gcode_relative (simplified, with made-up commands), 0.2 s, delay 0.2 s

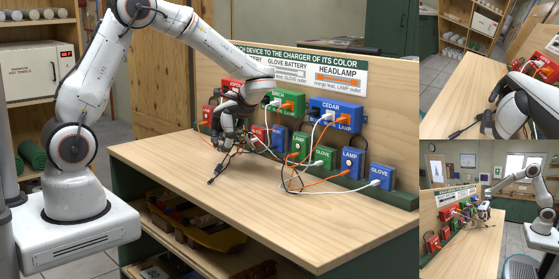R 556 70 78, -19 11 -98, 29 95 5, 10, tips 24 45 154, 25 90 157, 9 61 105, -14 57 94, -31 56 84. Base. Camera -312 -1111 570, 55 78 -30, 81 -58 -2

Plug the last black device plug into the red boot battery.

G91 G1 X-6.6 Y-8.2 Z-6.6 A-0.2 B1.6 C7.9 S9.8
